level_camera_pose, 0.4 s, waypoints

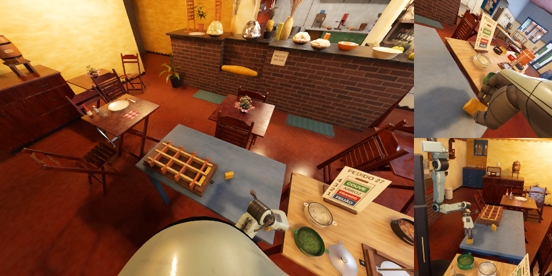R 325 814 184, 0 100 0, 100 0 -2, 32, tips 19 31 148, 30 82 150, 8 82 150, -14 48 80. Base. Head -7 46. Camera 887, 0 72 69, 100 0 0
R581703296500600500600500498032t500500500i500500500m500500500r500500500 B500500500 E500500

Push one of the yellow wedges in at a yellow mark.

R581706296500600500600500498032 E503501
